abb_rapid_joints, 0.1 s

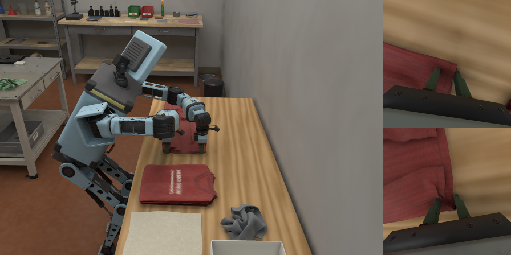R joints 135 23 -113 124 -90 62 -84, 370 -49 16, -1 11 -99, 4 -99 -11, 34. L joints 115 -4 -89 60 81 -93 67, 564 -43 15, 0 10 -99, 5 -99 -10, 33. Torso joints 344. Base. Camera 513 -1597 1041, 0 87 -49, 100 2 2
T_ROB_R: MoveAbsJ [134.6,23.2,-113.4,124.3,-90.2,62.2,-83.6], vmax, fine, tool0;
T_ROB_R: g_MoveTo 33.8;
T_ROB_L: MoveAbsJ [114.8,-4.1,-89.4,59.8,81.1,-92.8,66.5], vmax, fine, tool0;
T_ROB_L: g_MoveTo 33.3;
Set_torso [344.0];
Set_base [0.0,0.0,0.0];

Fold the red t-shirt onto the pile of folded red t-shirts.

T_ROB_R: MoveAbsJ [134.6,23.1,-113.4,124.2,-90.3,62.2,-83.6], vmax, fine, tool0;
T_ROB_L: MoveAbsJ [114.7,-4.0,-89.7,59.6,81.1,-93.1,66.3], vmax, fine, tool0;
T_ROB_L: g_MoveTo 32.7;
